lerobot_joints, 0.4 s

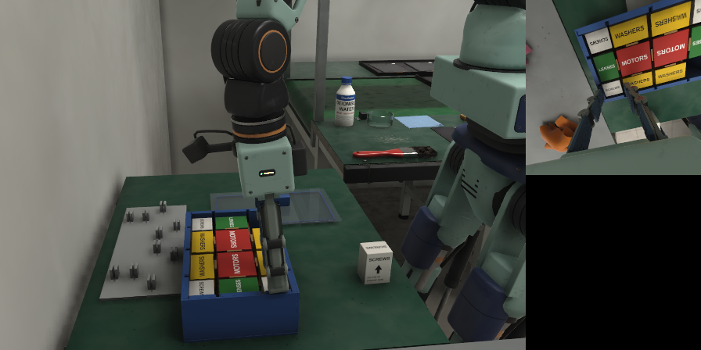R joints -20 52 14 95 -13 40 40, 454 265 853, -10 0 -99, 0 -100 0, 47. Torso joints 430. Camera 530 823 1217, -10 -92 -39, -99 11 0
{"j1.pos": -20.1, "j2.pos": 52.3, "j3.pos": 14.0, "j4.pos": 94.9, "j5.pos": -12.9, "j6.pos": 39.6, "j7.pos": 39.6, "grip.pos": 34, "t1.pos": 430.1}

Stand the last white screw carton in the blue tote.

{"j1.pos": -19.8, "j2.pos": 51.8, "j3.pos": 14.2, "j4.pos": 95.6, "j5.pos": -12.8, "j6.pos": 39.3, "j7.pos": 39.3, "grip.pos": 40, "t1.pos": 430.1}
